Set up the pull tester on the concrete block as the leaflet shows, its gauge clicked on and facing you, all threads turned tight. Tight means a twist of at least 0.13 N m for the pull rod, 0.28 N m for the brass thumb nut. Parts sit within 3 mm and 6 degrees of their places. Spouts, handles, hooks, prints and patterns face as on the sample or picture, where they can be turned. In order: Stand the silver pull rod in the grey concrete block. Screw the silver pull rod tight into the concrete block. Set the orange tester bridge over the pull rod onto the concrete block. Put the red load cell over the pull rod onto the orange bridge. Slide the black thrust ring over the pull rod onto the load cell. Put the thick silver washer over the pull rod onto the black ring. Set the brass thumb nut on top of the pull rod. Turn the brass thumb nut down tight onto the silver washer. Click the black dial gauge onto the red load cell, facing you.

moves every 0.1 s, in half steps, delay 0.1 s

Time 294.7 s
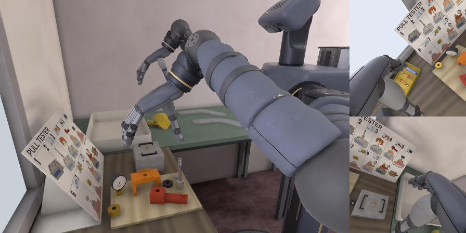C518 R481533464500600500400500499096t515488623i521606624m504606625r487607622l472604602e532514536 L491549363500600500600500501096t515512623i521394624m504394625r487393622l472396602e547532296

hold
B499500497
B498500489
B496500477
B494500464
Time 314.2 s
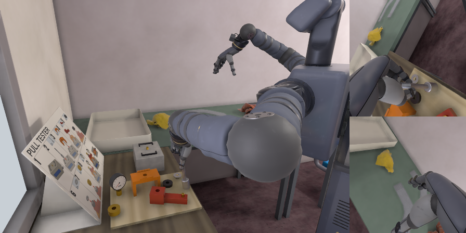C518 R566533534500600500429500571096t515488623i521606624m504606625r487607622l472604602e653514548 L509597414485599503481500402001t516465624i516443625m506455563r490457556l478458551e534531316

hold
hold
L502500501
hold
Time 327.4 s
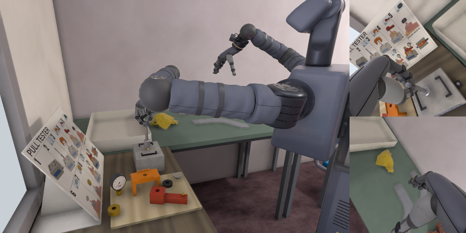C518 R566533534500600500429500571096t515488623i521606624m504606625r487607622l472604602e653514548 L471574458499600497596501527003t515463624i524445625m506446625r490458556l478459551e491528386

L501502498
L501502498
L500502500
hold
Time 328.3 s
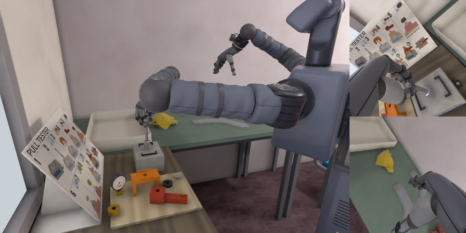C518 R566533534500600500429500571096t515488623i521606624m504606625r487607622l472604602e653514548 L471575458499600497597501523002t516463624i524445625m506446625r490458556l478459551e491528384

L501500498503560499500i498508497m500505498r500499499l500499500
L501500498503582497500
L501500498503592497500e516508412
L501500498503594499500
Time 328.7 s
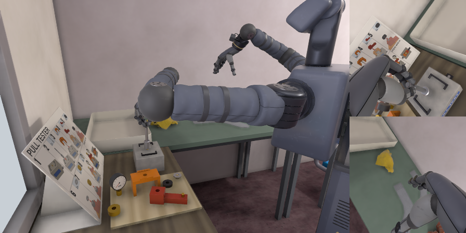C518 R566532534500600500429500571096t515488623i521606624m504606625r487607622l472604602e653514548 L471575458500600499595500470002t516463624i524445625m506446625r490457556l478458551e493530369

L503500499501594498500
L503500499501594498500
L501500498501592498500
L501500498502590501500
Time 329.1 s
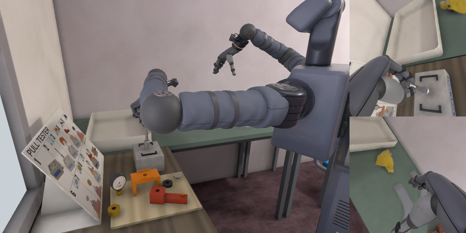C518 R566533534500600500429500571096t515488623i521606624m504606625r487607622l472604602e653514548 L471575458500600499555499416002t516462624i524444626m506446625r490457556l478458551e496533358

L502500501502588501500e501504496
L500500500501590498500
L500500500499592497500
L500500500501592498500
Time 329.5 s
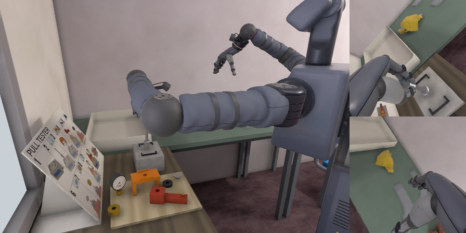C518 R566533534500600500429500571096t515488623i521606624m504606625r487607622l472604602e653514548 L471575458500600499492499400002t516462624i524444626m506446625r490457556l478458551e495534361

L502500501500594500500
Re500502500 L502500501500594500500t498488496i498510497e482500576
L500500500500594500500
L501500498500594500500
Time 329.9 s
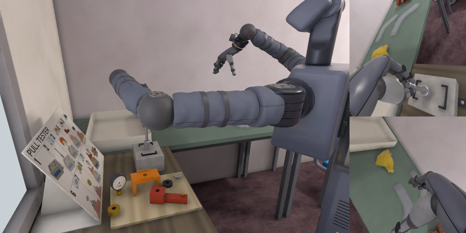C518 R566533534500600500429500571096t515488623i521606624m504606625r487607622l472604602e653514548 L471575458500600500431500428002t516463624i524445626m506446625r490457556l478458551e491535376

L501500498500594500500
Re498500499 L500500500500594500500e499490598
L500500500499582502500
L500500500499568502500
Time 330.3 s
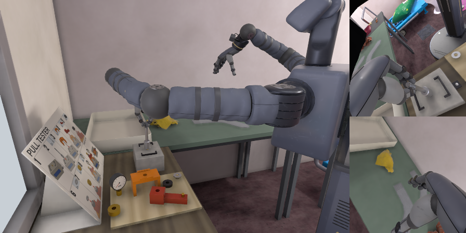C518 R566533534500600500429500571096t515488623i521606624m504606625r487607622l472604602e653514548 L471575458500600500401500485002t516463624i524445626m506446625r490457556l478458551e490534396

L500500500499560502500e510468553
L501500498498544499500e509462540
hold
L499500497500504500500
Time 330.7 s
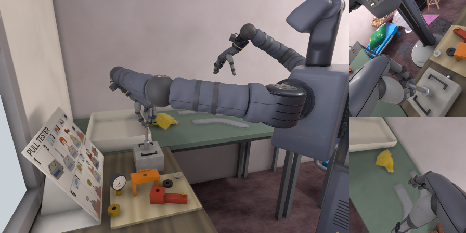C518 R566533535500600500429500571096t515488623i521606624m504606625r487607622l472604602e653514548 L471575458501600500401501516002t515463624i524446626m506446625r490457556l478458551e492529404

hold
L501498498500500500500
hold
hold
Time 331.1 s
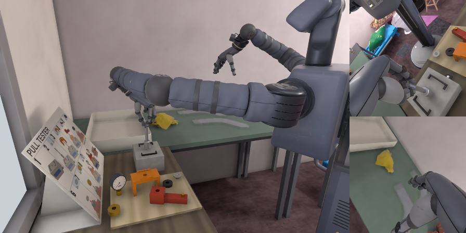C518 R566533534500600500429500571096t515488623i521606624m504606625r487607622l472604602e653514548 L471575458501600500401501516002t515463624i524446626m506446625r490457556l478458551e492529404

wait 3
Lt500487495m500504498
hold
hold
L501500498500496500500t500491497i498505498m500503499
L499500497499490502500t500498500i500501500m500501500
L499500497499480502500t500501500i500499500m500499500
L499500497500464500500t500502500i500498500m500497500
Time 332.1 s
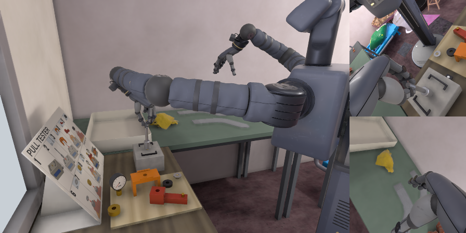C518 R566533534500600500429500571096t515488623i521606624m504606625r487607622l472604602e653514548 L471575458500600500401500511004t515464624i524445626m506446625r490457556l478458551e491529402

L499502497500440500500t500503500i500496500m500496500
L499502497500418500500m500497500e493502418
L501500498502406501500
L501498498502404501500t500499500
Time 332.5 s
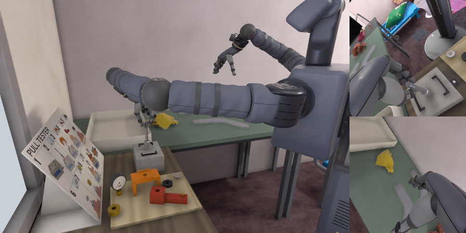C518 R566532534500600500429500571096t515488623i521606624m504606625r487607622l472604602e653514548 L470575458500600499407500464010t515467624i524441626m506441626r490457556l478458551e490530387

L503500499502404501500t500499500m500500499e510498399
L503500499500404500500
L503500499503404499500
L503498499502404501500m500501500
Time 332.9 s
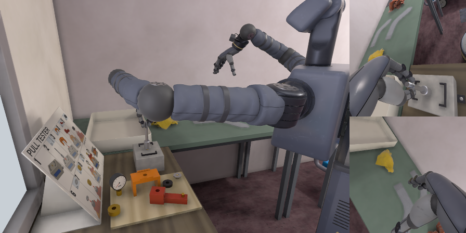C518 R566533534500600500429500571096t515488623i521606624m504606625r487607622l472604602e653514548 L471575458500600499452499412010t515466624i524441626m506441625r490457556l478458551e493530367

L503498499502408501500e521486439
L504498501502412501500
L502500501502414501500
L502500501502416501500
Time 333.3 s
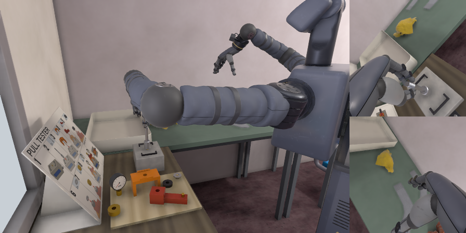C518 R566532534500600500429500571096t515488623i521606624m504606625r487607622l472604602e653514548 L471575458500600499516499401010t515466624i524441626m506441625r490457556l478458551e497528357

L502500501501416498500
L501498503501412498500
L501498503500408500500m500501500
L501498503499406502500e485472556
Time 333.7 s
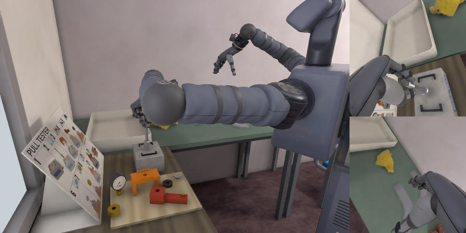C518 R566533534500600500429500571096t515488623i521606624m504606625r487607622l472604602e653514548 L471575458501600500571499430010t515466624i524441626m506441625r490457556l478458551e496525361

L499500502499404502500
L499500502500404500500m500502499
L499502502498404499500e488476589
L499500502498404499500m500500499
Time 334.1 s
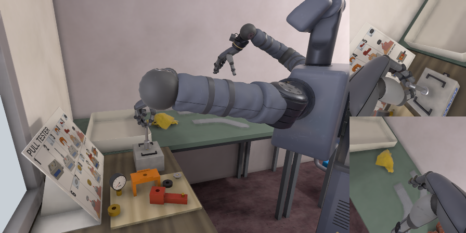C518 R566533534500600500429500571096t515488623i521606624m504606625r487607622l472604602e653514548 L471575458500600501600500492010t515466624i524441626m506442625r490457556l478458551e493520377

L501498503498422499500m500499500
L502500501498458499500i499499500m500498501r500502504l501502502
Ll501502503
L501500498i500499499m500499500r500501504
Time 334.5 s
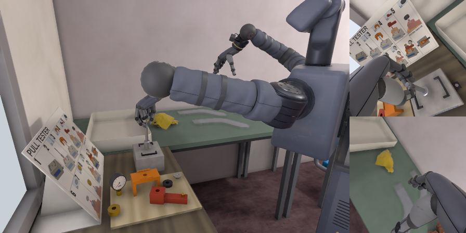C518 R566533535500600500429500571096t515488623i521606624m504606625r487607622l472604602e653514548 L471575458500600500593500536010t515466624i524440626m506441625r490458557l478459552e492519387

Lr500501504l501502503
L500500500500502500500t500495500i500507500m500505500r500501507l500501506
L500500500500506500500i500505500m500505500
L500500500500512500500t500495500i499506500m500505500
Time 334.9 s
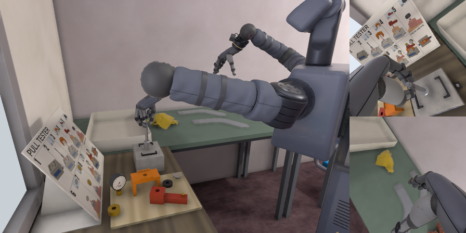C518 R566533534500600500429500571096t515488623i521606624m504606625r487607622l472604602e653514548 L471575458500600500594500535007t515464625i524442626m506442625r490460564l479461557e492519386

L500500500500518500500t500497499i499503499m500501499
L501500498500534500500t501491497i499506498m500503498r500500498l501500499e502498467
L501500498500564500500t501485494i498508496m499506496r500500497l501500497
L501500498501588498500t501483494i498509497m499507497
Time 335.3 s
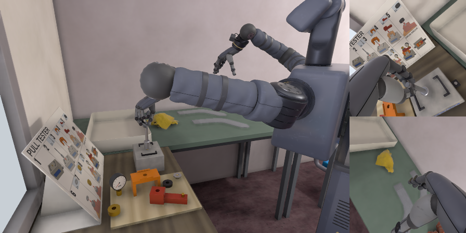C518 R566533534500600500429500571096t515488623i521606624m504606625r487607622l472604602e653514548 L471575458500600500599500514004t516463625i524444626m506444625r490460565l479461559e492519379

L501500498501596498500i498509497r500500497l501500497e512522411
L499500497502596501500m500507497r500500497l501499497
L501500498502596501500i498510496m500506497
L498500499500594500500r500500497l500500498
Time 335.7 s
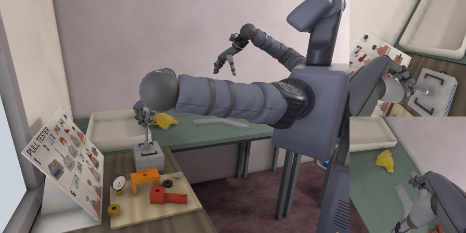C518 R566533534500600500429500571096t515488623i521606624m504606625r487607622l472604602e653514548 L471575458500600499585500448001t517461624i525445626m506445625r490460561l479461555e495525362

L498500499501590498500r500500497l500500498
L500500500503586499500e507506481
L500500500502584501500
L500498500500584500500r499499498l500499499
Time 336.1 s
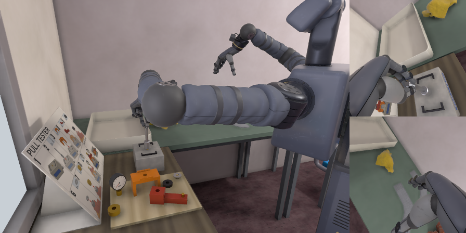C518 R566533534500600500429500571096t515488623i521606624m504606625r487607622l472604602e653514548 L471575457500600500536500407001t517461624i525445626m505445624r491460558l479460553e497527357

L500498500500588500500e488520527
L500500500500594500500t499487495i497508497m500505498l500499499
L500500500500596500500t499486494m500506497r500499499l500499499
L499500502500598500500i497509496
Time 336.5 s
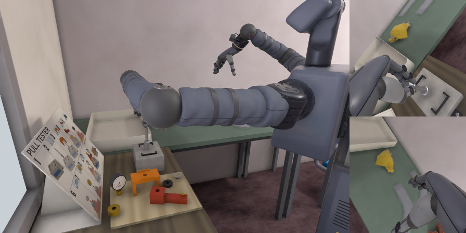C518 R566533534500600500429500571096t515488623i521606624m504606625r487607622l472604602e653514548 L471575457500600499472499404001t517461624i525445626m505445625r490459557l479459552e493530366

L501500503502598501500t499488496i498509497m500505498r500498499l500499499
L501500503502596501500t498490496i498508497m501504498
L502500501500596500500t498488496i498508497e489492603
L502500501497598501500t498486495i498508497m500505498
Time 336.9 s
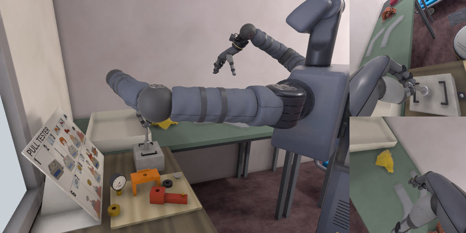C518 R566533534500600500429500571096t515488623i521606624m504606625r487607622l472604602e653514548 L470575458500600501416501445001t517462624i524445626m506446624r490457556l478458551e490531385

L502500501497598501500t499485495i497509497e506488603
L502498501499594502500
L502498501499564502500
L502498501497528501500e507488526
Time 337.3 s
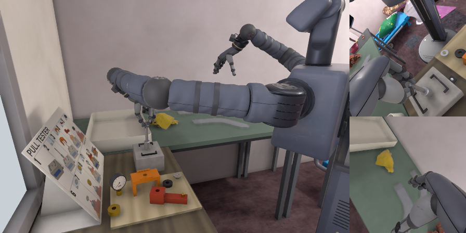C518 R566533534500600500429500571096t515488623i521606624m504606625r487607622l472604602e653514548 L471575458501600501401501510001t517462624i524445626m505447625r490457556l478458551e492530403

hold
hold
L502498501500500500500
Lt498484494
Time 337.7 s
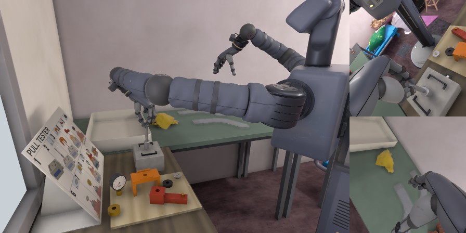C518 R566533534500600500429500571096t515488623i521606624m504606625r487607622l472604602e653514548 L471575458501600500401501517001t517462624i524445626m505447625r490457556l478458551e492529404

hold
hold
Lt497485495m500503498
L502498501499496504500t499493498i499504499m500502499
L503500499499490504500t500501500i500499500m500499500
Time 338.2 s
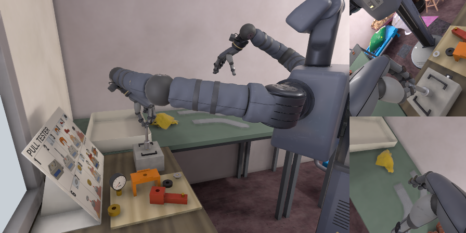C518 R566533534500600500429500571096t515488623i521606624m504606625r487607622l472604602e653514548 L471575458502600500401502517001t517462624i524445626m505447625r490457556l478458551e492529404

L503500499499478504500t500502500i500498500m500498500
L500500500499462502500t500502500i500497500m500497500
L499500497499438502500t500503500i500496500m500496500
L499500497499418502500e493502416
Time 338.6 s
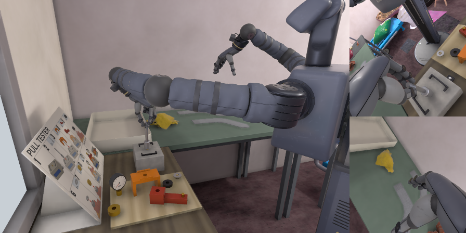C518 R567533534500600500429500571096t515488623i521606624m504606625r487607622l472604602e653514548 L471575458500600500400500496007t517465625i524442626m505444625r490457556l478458551e491530397

L500500496502408501500t500502499
L501498496502404501500t499500499i500498499m500498500r500502503l500501501e504496394
L501498498502404501500i500499500m501498501r500502506l501502505
L501498498502404501500t498499500
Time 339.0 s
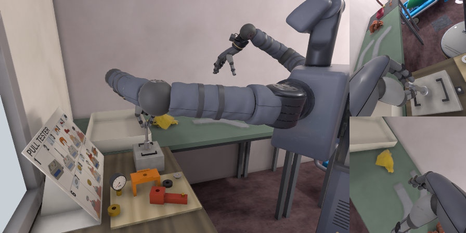C518 R566533534500600500429500571096t515488623i521606624m504606625r487607622l472604602e653514548 L471575458500600499424500434011t517467624i524440626m505441625r490458557l478459551e491529376

L501500498500404500500i500501500l500501503
L501500498500404500500r500500502l501502503e522490425
L502500501502408501500r500500502l501501503
L504498501502412501500r500500502
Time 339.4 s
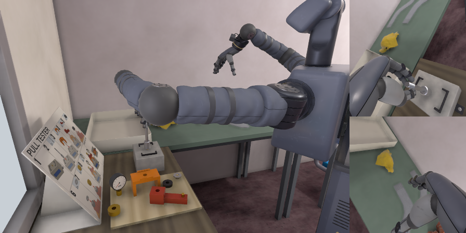C518 R566533534500600500429500571096t515488623i521606624m504606625r487607622l472604602e653515548 L471575457500600499485499401011t515466624i524440626m506440626r490459562l479461556e496528361

L504498501500416500500r500500502
L502500501500416500500r500500502l500500501
L500500500500414500500l500500501e501482503
L500500500500412500500
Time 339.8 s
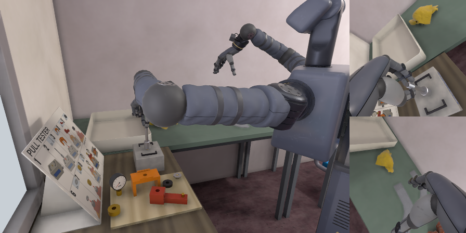C518 R566533534500600500429500571096t515488623i521606624m504606625r487607622l472604602e653514548 L471575458500600500545499411011t515466624i524440626m506440626r490459565l479461559e497526357

L501498503500410500500
L501500503500406500500e486476555
L499500502499404502500
L499500502499404502500e486468587
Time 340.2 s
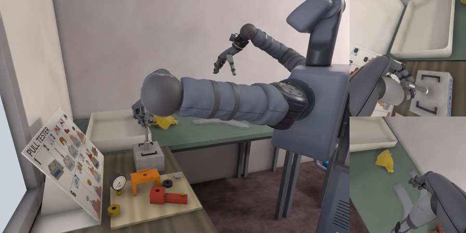C518 R566533534500600500429500571096t515488623i521606624m504606625r487607622l472604602e653514548 L472575458501600500591500458011t515466624i524440626m506440626r490459565l479461559e494521368

L499500502500404500500
L499498502498404499500
L501500503498422499500e496488578
L501500503498458499500
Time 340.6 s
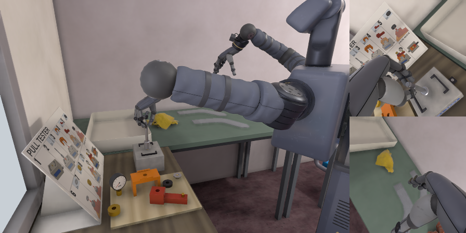C518 R566533534500600500429500571096t515488623i521606624m504606625r487607622l472604602e653514548 L471575458500600500597500525011t515466624i524440626m506440626r490459565l479461559e493517385

hold
hold
hold
L500502500500504500500t500496500i500506500m500506500
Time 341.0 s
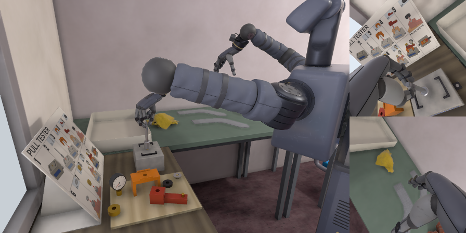C518 R566532534500600500429500571096t515488623i521606624m504606625r487607622l472604602e653514548 L471575458500600500594500535011t515466624i524440626m506440626r490459565l479461559e493516387

L500502500500508500500
L501500498500516500500t500496500i500506500m500506500
L501498498501526498500t500499500i500502499m500502499
L501500498501552498500t500493498i499504498m500504498e503504448
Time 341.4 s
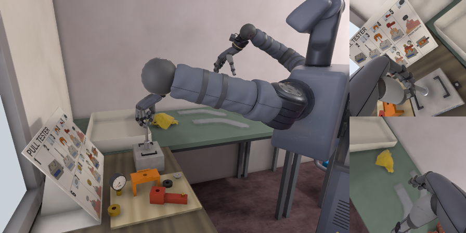C518 R566533534500600500429500571096t515488623i521606624m504606625r487607622l472604602e653514548 L471575458500600500596500527005t516464625i524444626m506444626r490459565l479461559e493517384

L501500498500580500500t501487495i498507497m500506496r500500497l500499498
L503500499500594500500t501484494i498509497m500507496l501500497
L501498498502596501500
L501498498502596501500t499486495i498510496m499508496r500500497l501499498e517524421
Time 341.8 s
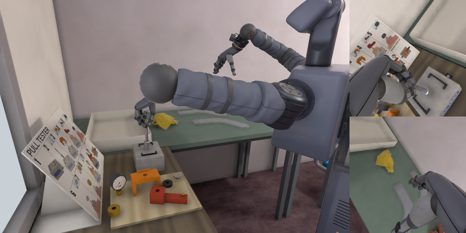C518 R566533534500600500429500571096t515488623i521606624m504606625r487607622l472604602e653514548 L471575458501600499595499470002t517462624i524444626m506445625r490459563l479461557e494522367

L501498498500596500500l501500498
L500498500500592500500r500500497l500500498
L500498500503586499500i497509497r500500497l500500498
L501498498503584499500
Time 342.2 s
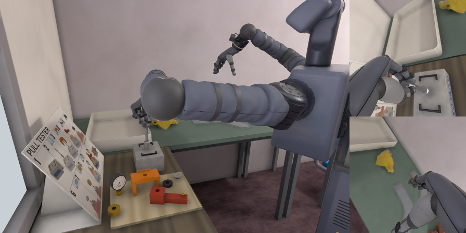C518 R566533534500600500429500571096t515488623i521606624m504606625r487607622l472604602e653514548 L471575458500600499555499416001t517462624i525446625m506446625r490459560l479461554e497526357

L500498500500584500500m500507497r500499497l500499498
L500498500499586502500
L500498500500592500500
L500500500500596500500r499499499l500499499
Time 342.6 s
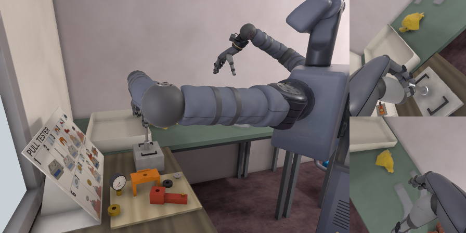C518 R566533534500600500429500571096t515488623i521606624m504606625r487607622l472604602e653514548 L471575458500600499496499400001t517462624i524445626m505446625r490459557l479460552e495529361

L500500500500598500500
L500500500500598500500
L500500500500598500500t498487495r500499499l500499499
L502500501500596500500e488500600
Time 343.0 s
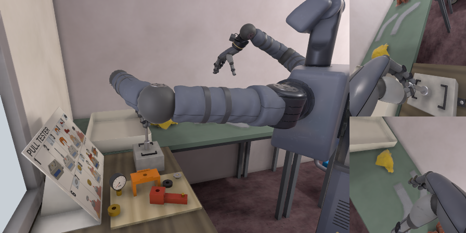C518 R566533534500600500429500571096t515488623i521606624m504606625r487607622l472604602e653514548 L471575458500600500432500427001t517462624i524445626m505446625r490458557l478459551e491531378

L502500501500596500500e495490603
L500500500500596500500
L500498500499598502500e507492599
L502498501499580502500
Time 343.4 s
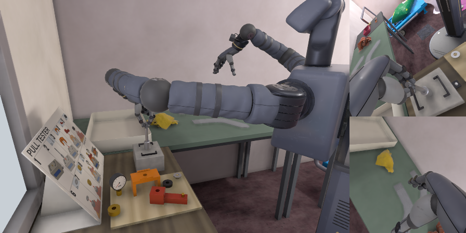C518 R566533534500600500429500571096t515488623i521606624m504606625r487607622l472604602e653514548 L470576458501600501401501489001t517462624i524445626m505447625r490457556l478458551e491530399

L501498498499542502500
L501498498
hold
hold
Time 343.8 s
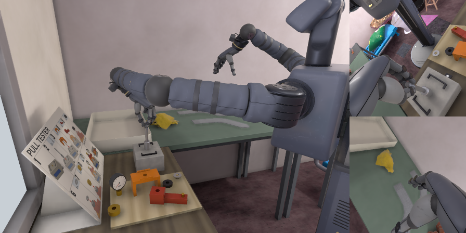C518 R566533534500600500429500571096t515488623i521606624m504606625r487607622l472604602e653514548 L471576458500600500401500516001t517462624i524446626m506447625r490457556l478458551e492529404

L501498498500496500500t498492497i499505498m500503498
L501498498500490500500t500499500i500501500m500501500
L501498498500478500500t500501500i500499500m500499500
L501498498500464500500t500503500i500497500m500497500e494498470
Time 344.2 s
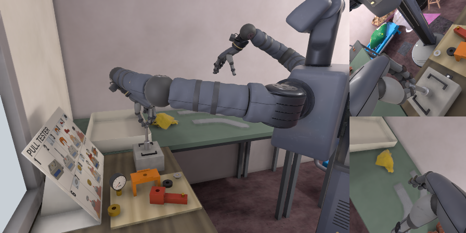C518 R566533534500600500429500571096t515488623i521606624m504606625r487607622l472604602e653514548 L471575458500600500400500508003t517464624i525445626m505446626r490457556l478458551e491530402

L501500498500440500500t500503500i500496500m500496500
L501500498500418500500
L500500496500408500500t500501500e498498403
L499500497500406500500t499499500i499498500m500498500r500500503l500501503
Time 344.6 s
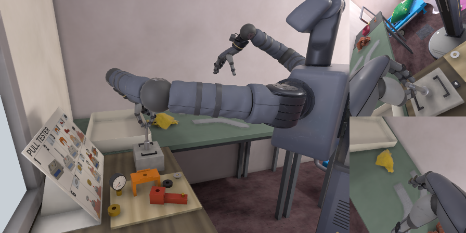C518 R566533534500600500429500571096t515488623i521606624m504606625r487607622l472604602e653514548 L470576458500600499410500456010t517466624i525441626m505442626r490457556l478458551e490530387

L503498499500404500500t499499500r500501504
L503498499502404501500
L501500498502404501500t499500500r500500503l500500503e521492412
L501500498502406501500m501500500r500499503l501502505
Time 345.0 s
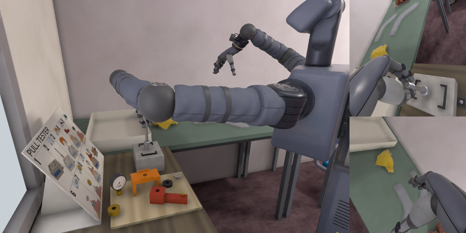C518 R566533534500600500429500571096t515488623i521606624m504606625r487607622l472604602e653514548 L471576458500600499460499408010t516466624i524440626m505441625r490458560l478459554e493529367

L503498499502410501500r500499503
L504498501502412501500r500500502
L504500501500414500500r500500502
L502500501501416498500r500501501l500500501e506486489
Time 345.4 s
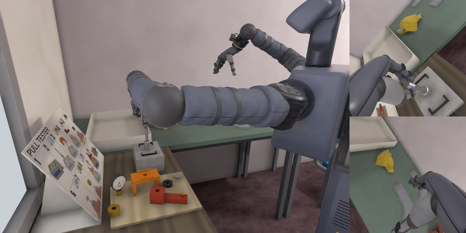C518 R566532534500600500429500571096t515488623i521606624m504606625r487607622l472604602e653514548 L471575457500600500523500403011t515466624i524440626m506440626r490458563l479461558e497527357

L500500500500416500500r500501501
L502500501500414500500
L501500503500412500500r500501501e490476537
L499500502500408500500
